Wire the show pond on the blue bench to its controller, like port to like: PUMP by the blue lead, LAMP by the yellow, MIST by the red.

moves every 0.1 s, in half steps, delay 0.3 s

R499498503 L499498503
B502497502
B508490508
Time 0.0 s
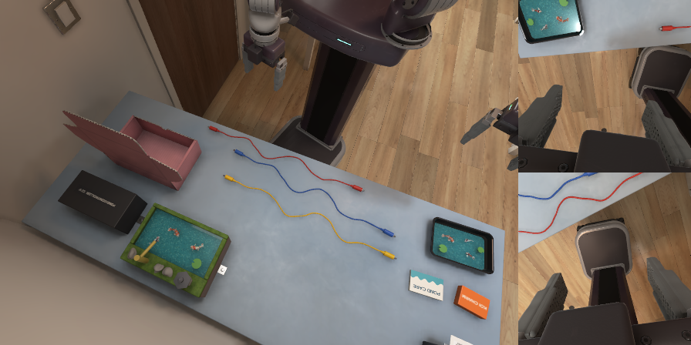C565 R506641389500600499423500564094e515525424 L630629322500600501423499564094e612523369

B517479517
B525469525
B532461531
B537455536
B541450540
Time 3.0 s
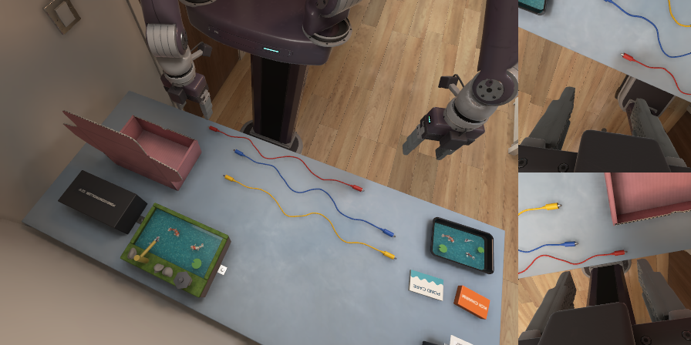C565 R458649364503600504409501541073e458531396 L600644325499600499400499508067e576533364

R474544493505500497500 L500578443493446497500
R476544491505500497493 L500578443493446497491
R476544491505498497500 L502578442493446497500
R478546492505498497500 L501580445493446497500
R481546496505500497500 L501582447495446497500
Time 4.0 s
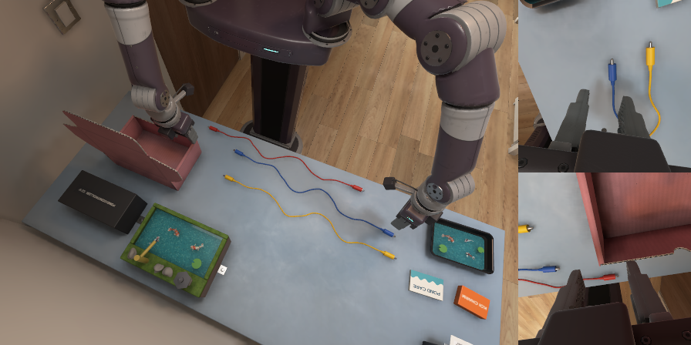C565 R447672360507598517408500540050e449552380 L601684297505600496432501426036e579570340

L502512498498492498500
R499502504
hold
L498498502
hold
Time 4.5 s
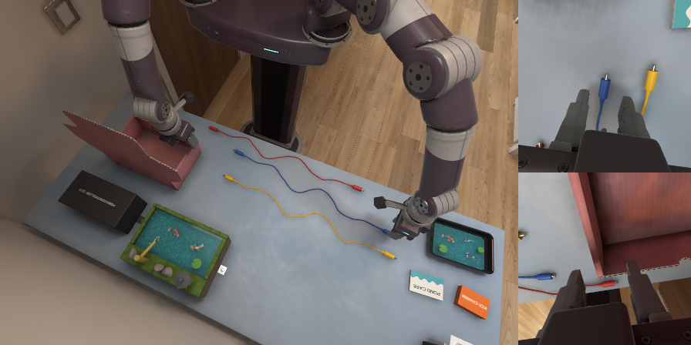C565 R446678359508598519408500540050e447558377 L601693294508600496447501415036e579582337

hold
R498498502 L499496504
R499496504 L499494504
hold
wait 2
R498518500
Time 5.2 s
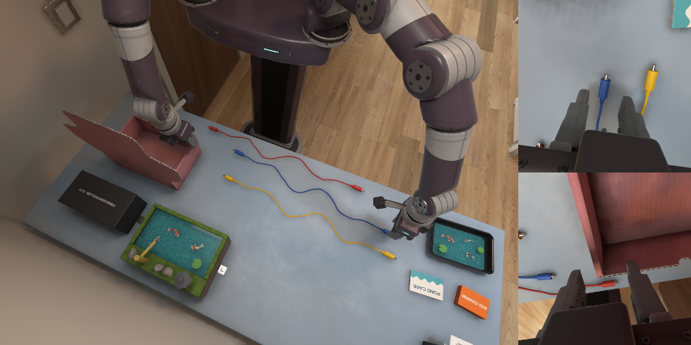C565 R446677360508598519408500540050e447558377 L601693294508600496447501415036e579581337

R498540500
R498556502500500498500
R498558502
R498550502
R500534502
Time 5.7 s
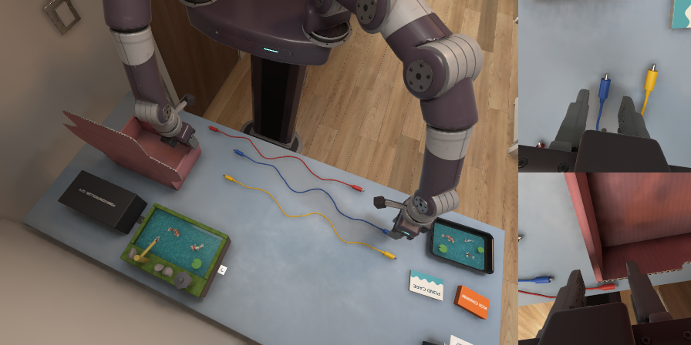C565 R446683359508598520408500540050e447564375 L601693294508600496447500415036e579581337

R501516504
hold
hold
R498498502498500500460
R498498502498500500460
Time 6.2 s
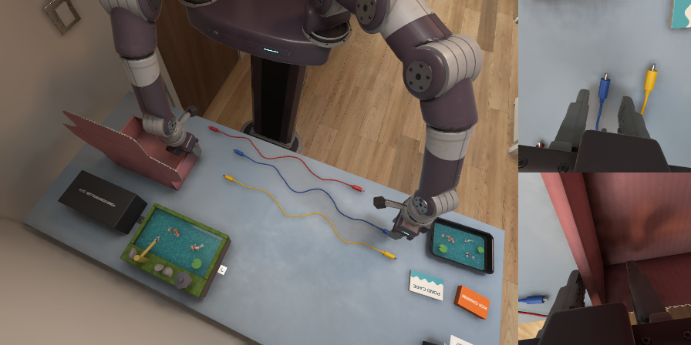C565 R446693360509598520408500540050e446572373 L601693294508600496447501415036e579581337

R498498502500500500472
hold
hold
hold
R500488500
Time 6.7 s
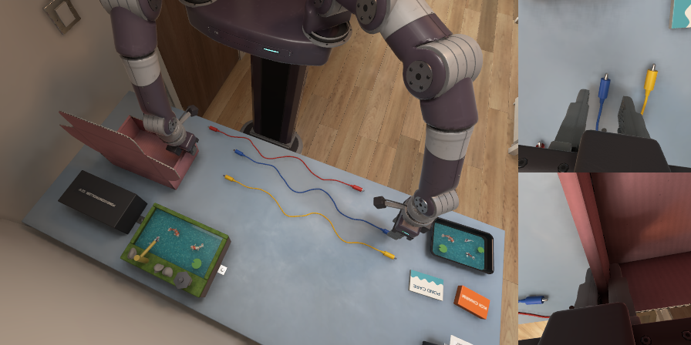C565 R446692360509598519408500540013e446571373 L601693294508600496447501415036e579581337

R498476500500502500500
R489468504500508500500
R479464508500516502500
R468472513500524502500
R460484514500532502500
R455494518500536500500
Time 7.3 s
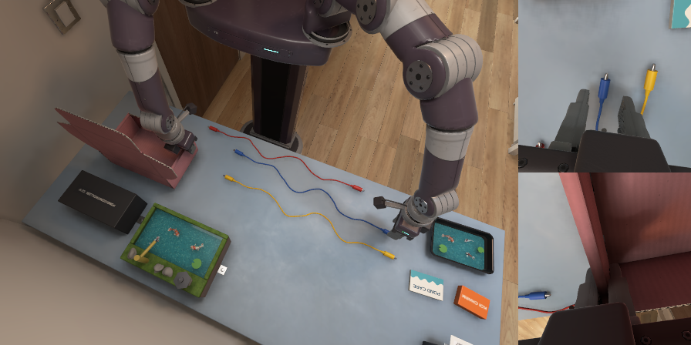C565 R445688360510598519410501544013e444566375 L601693294508600496447501415036e579581337

R454498516500536500500
R454498516500536502500
R456498515500534502500
R454498516498534502500
R454498516500534502500
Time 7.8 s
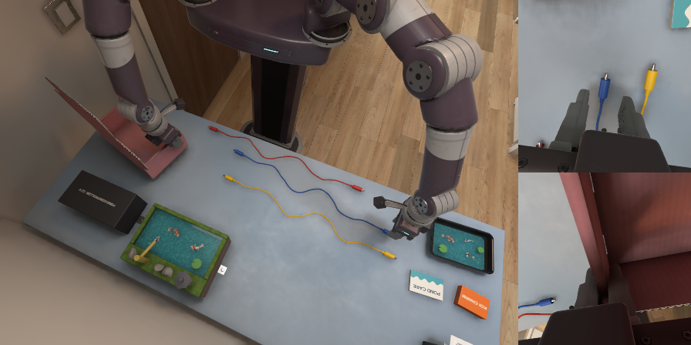C565 R434685363515598515427501568013e434564379 L601693294508600496447501415036e579581337

R454498514500536502500
R454498514500536502500
R454500516500536502500
R454498516500534502500
R454498516500534502500
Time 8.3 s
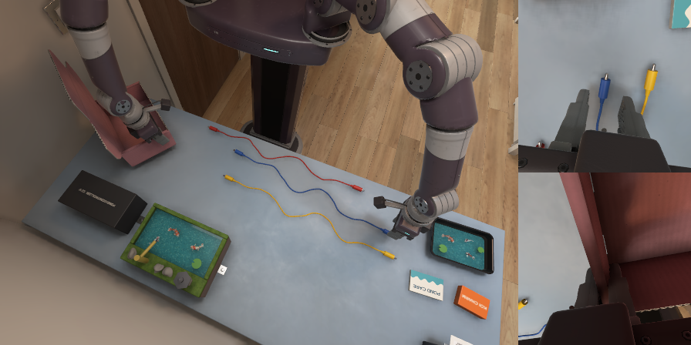C565 R424685366518598510450500586013e426564383 L601693294508600496447501415036e579581337

R454498514500536502500
R454500516500536500500
R454498516500534500500
R454498516500534502500
R454498514500534502500
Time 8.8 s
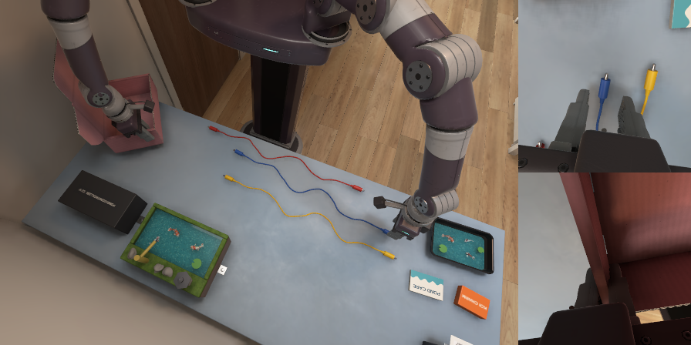C565 R412685369520598504480500598013e416565389 L601693294508600496447501415036e579581337

R454498514502536502500
R454500516502536502500
R454502516500534502500
R454506514500534502500
R462516512500528500500
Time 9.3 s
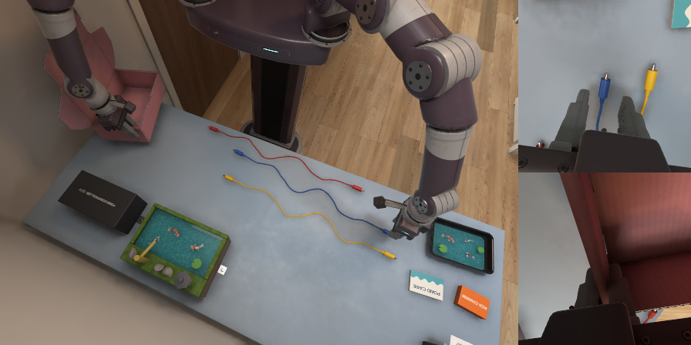C565 R400685373521598497512500599013e409566395 L601692294508600496447501415036e579581337

R471528510500522500500
R483532508500512502500
R493526506
R500514502
hold
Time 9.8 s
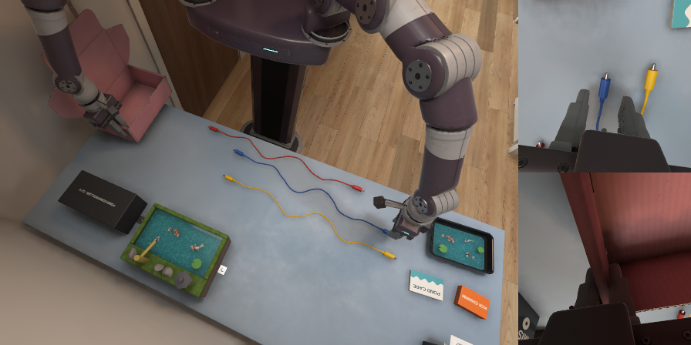C565 R389689375520598491539500592013e402570400 L601692294508600496447501415036e579581337

hold
hold
hold
hold
R501500504500502500537 L499496504
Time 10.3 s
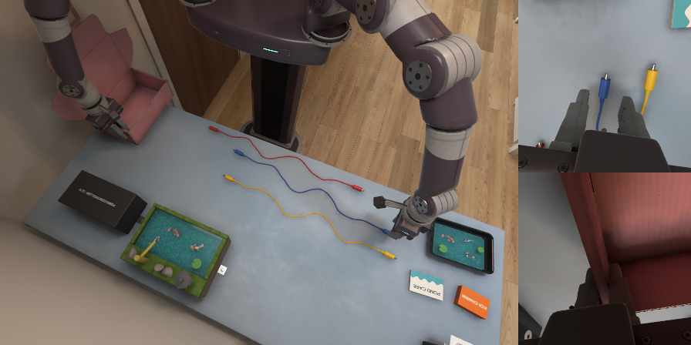C565 R389692376519598492540500591013e401574400 L601692294508600496447501415036e579581337

R501496504
R500478502500500500500 L499496504
R498456500
R498430500
R504418501
R522426499506502501500
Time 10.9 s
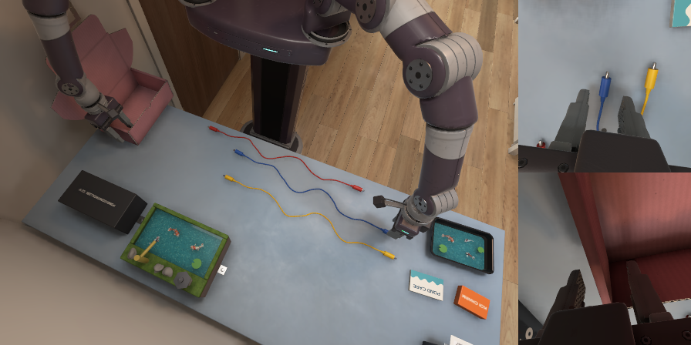C565 R389690376519598492541500591050e402572400 L601692294508600496447501415036e579581337

R549446498513502502496
R578466494515502503500
R604482491517502505500
R616496488520502506500 L500498500
R616502488518502507495
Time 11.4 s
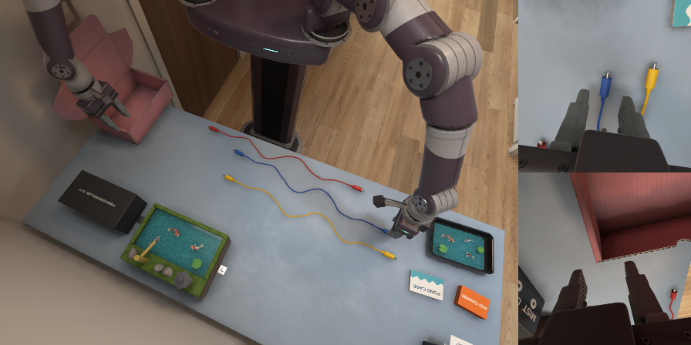C565 R395673375517598496542496591046e408557400 L601692294508600496447501415036e579581337

R614508489515504505500 L500498502
R612512489513504505500
R612514489511502506500
R612516489509502506496
R614520487508502509500
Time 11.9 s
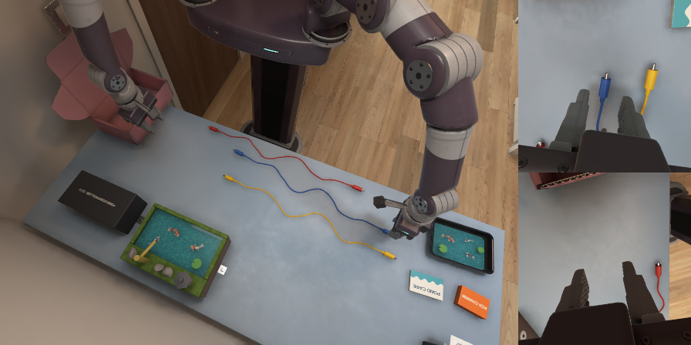C565 R428674371511599512545484588041e432552386 L601692294508600496447501415036e579581337

R614522487508502509500
R611524485506502509500
R609528486502502510500 L498498502
R609532484500502510500
R605534485500502510500
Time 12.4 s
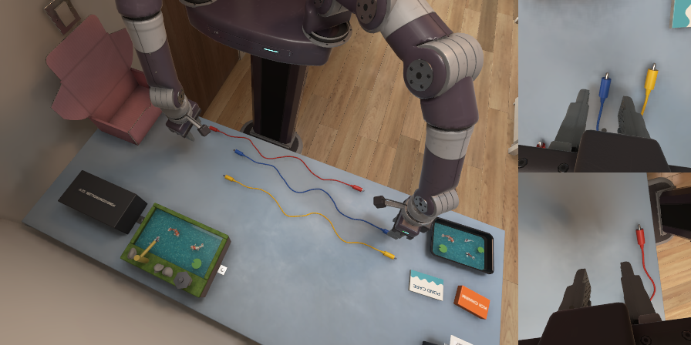C565 R454678368503598520548481586037e452555378 L601692294508600496447501415036e579581337

R591536487500502508500 L500498502
R570538492499502506500
R544534495499502504500
R524528497
R510516500498500500500
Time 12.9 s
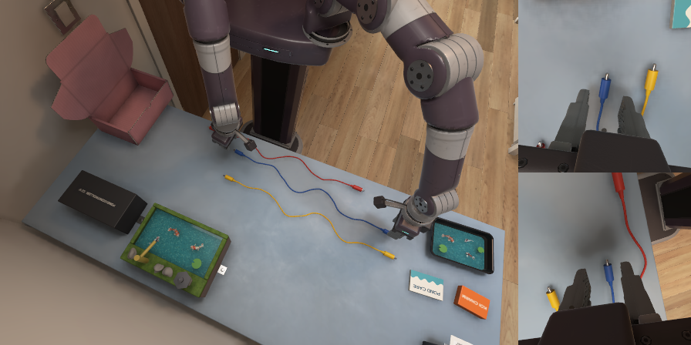C565 R482688363493597521551485585037e480567375 L601693294508600496447501415036e579581337

R502506502
hold
L498498502
R498500502500500500497 L498500502500498500497
R500508502496500499500 L496508503
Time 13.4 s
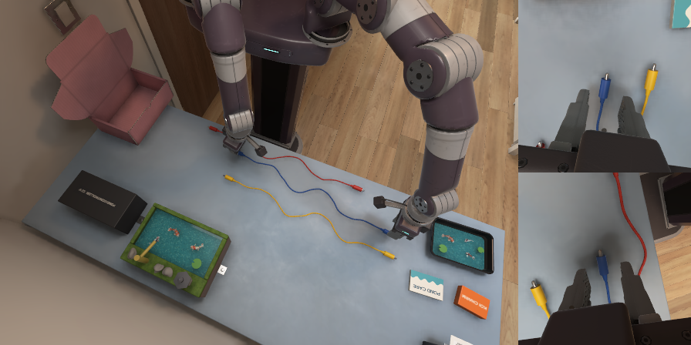C565 R485692363492597521551486585037e483571375 L601693294508600496447501415036e579581337

R502518502491502496495 L497520505498500500496
R504534501487502495500 L497536505498500500500
R504544501485502495500 L497548505500498500500
R503540504489500496500 L496540503
R502528502493500497497 L498526502498500500497
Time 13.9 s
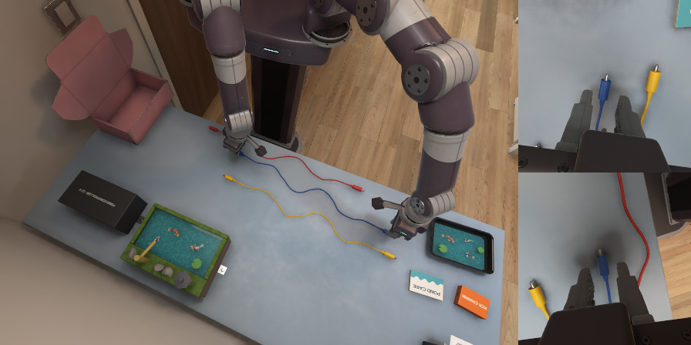C565 R486695362494598517552489585029e483572375 L601696294508600495447500415029e579583337

R500516502 L498512502498500500500
R498508502 L499506504
R499504504
L498500502
hold
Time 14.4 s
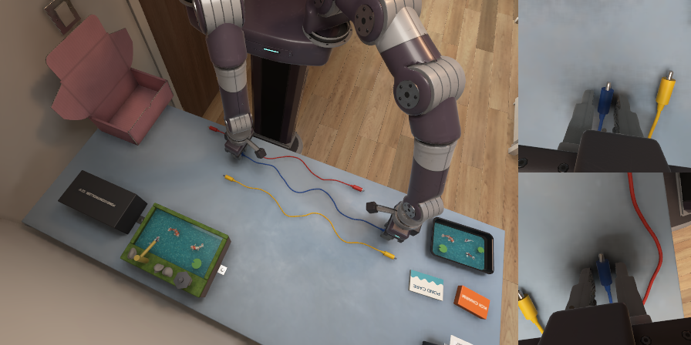C565 R486703362496599511552493585026e484579374 L600704294507600496448500414026e579591337

hold
hold
R498498502500500500474 L499496504500500500474
hold
L500498502
hold
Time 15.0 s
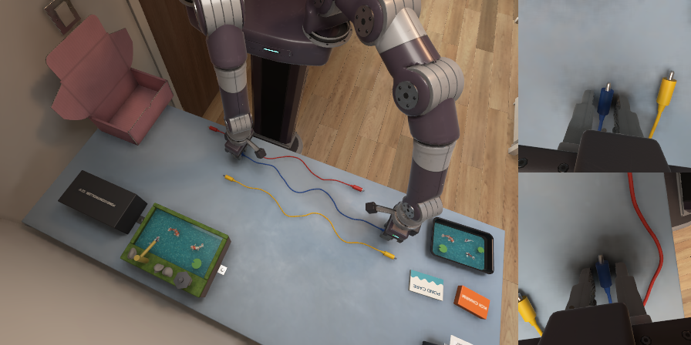C565 R486704363496599511552493585026e484579374 L600705294507600495448500415023e579592337

hold
hold
R498478500500498500500 L496476503500502500500
R494456501500492500500 L493454506500506500500
R482432500498482500500 L477430509500512500500
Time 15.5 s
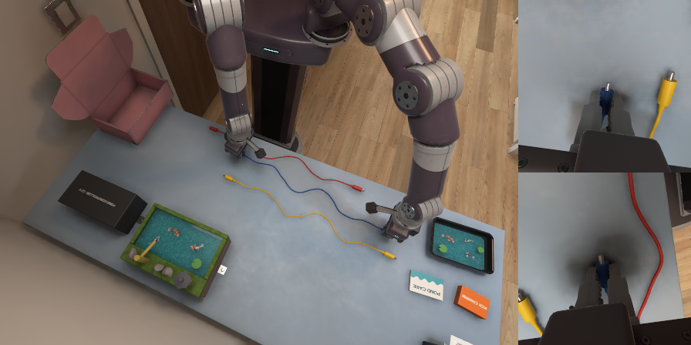C565 R486704363496599511552493585012e484579374 L600705294507600496448500415012e579592337

R467418501498472500500 L455416511500520500500
R451414498500466500500e467418509 L430410516500526500500e482448504
R436416497500462500500 L410412520502530500500
R426424497500462500500 L399420523500532500500
R422430496500462502500 L391430525500532500500
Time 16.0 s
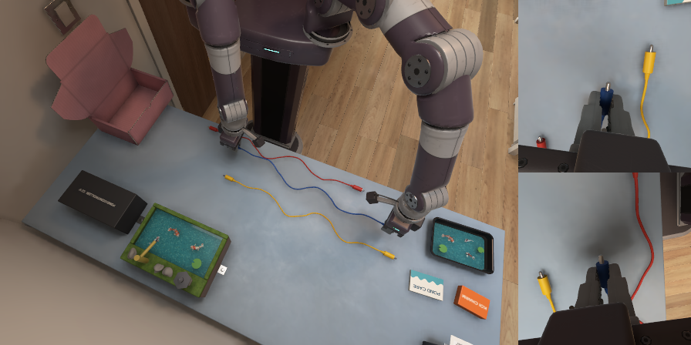C565 R482689362495600508539494592012e481567376 L594690296507600494439500421012e576578337

R417440495500464502500 L387440527502532502500
R415448495498466502500 L381448527502532502500
R413456495498466500500 L377456527502532502500
R411464494498466500500 L375462528500530502500
R409472492500466502500 L373472528500530502500
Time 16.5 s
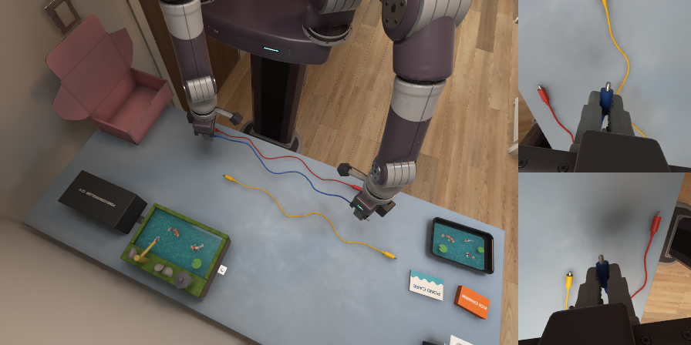C565 R462671361492600506507495600012e467549380 L568672301506600492420500441012e560558343

R409480492500466502500 L371480527500532502500
R409488492498468500500 L371488527500532502500
R409494492498468500500 L371494527500532502500
R406502491498466500500 L371502527500532502500
R406510489498466500500 L372508524500532502500
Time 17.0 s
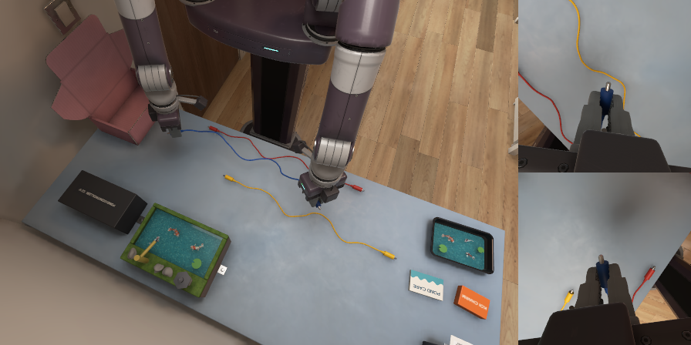C565 R437664358492600501474497596012e448543385 L533665308504599491405501468012e537547349

R408518490498468500500 L374518522500530502500
R410524488498466500500 L371524520500532502500
R411532486498466500500 L373532520500532502500
R411540484498464500500 L375540519500532502500
R413548483498464500500 L381548516499532504500
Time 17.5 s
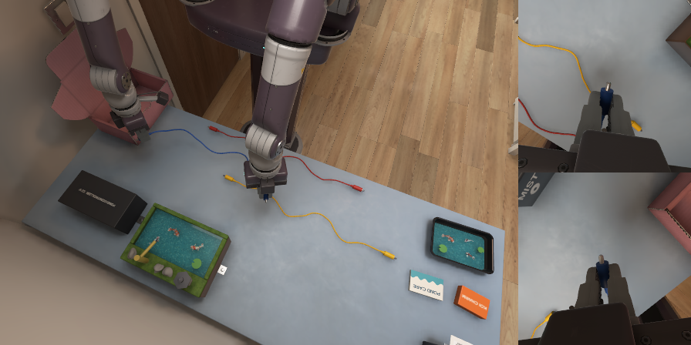C565 R416666356492600498449498586012e435546386 L504667313502600490400501492012e521550352

R417556482498464500500 L384556514499532504500
R420566480496462501500 L389566506498532502500
R425572475496460501500 L396572501500530502500
R439570472496464501500 L417570493498526502500
R456564474498470500500 L438562488498522502500e465580489
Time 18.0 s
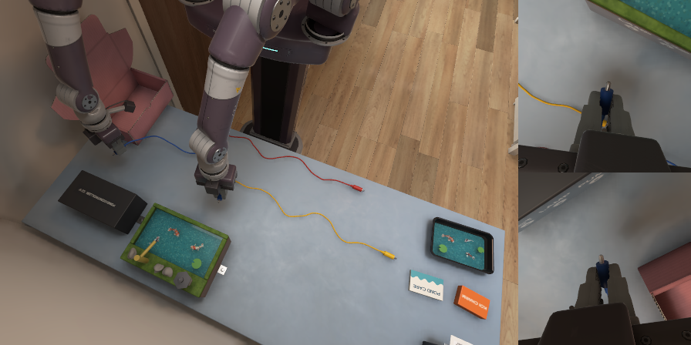C565 R394679351495600495424499565012e420560385 L473680317499600490402501520012e503564354

R473548479498478502500 L463548487499516504500
R486534482498484502500 L481534488498512502500
R494516489 L492516491498506502500
R500504498
hold
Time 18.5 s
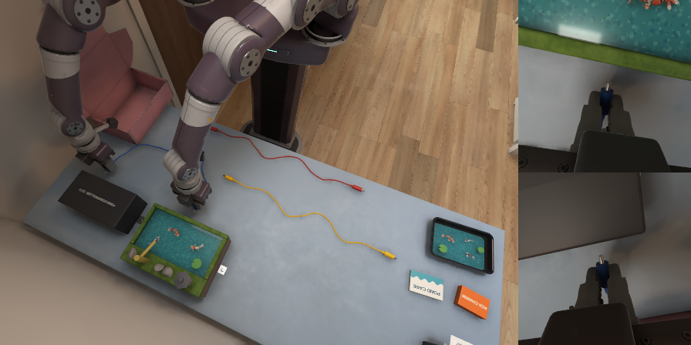C565 R381695345497600493410500543012e412583385 L456695314496600491408500539012e492585353

hold
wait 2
R504496499 L504498499
R506496499 L506498499
hold
hold
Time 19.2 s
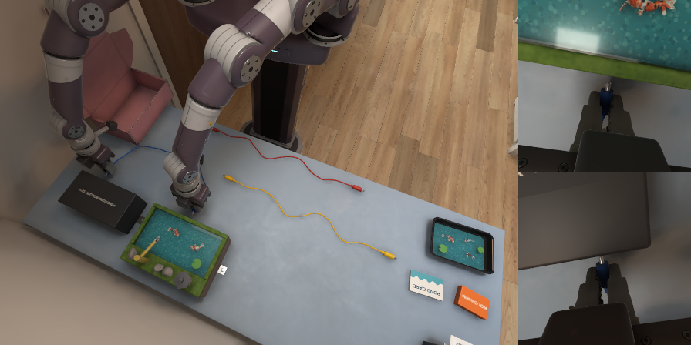C565 R380696344496600492409500541012e411586384 L455697313496599491409500541012e492589353

hold
R499498494 L504498491502500500500
R495496487498498500500 L508498480
R495496487 L506498480502500500500
R498496488 L502498487
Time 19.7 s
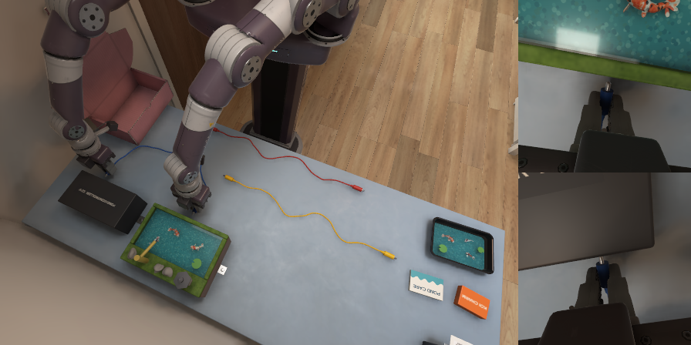C565 R380696344496600492409500541012e412586384 L455697313496599491409500541012e492589353

R498498488 L498496488
R495498485 L495498487
R492498481 L492498481
R491498477 L492500479
R491498475 L491496475
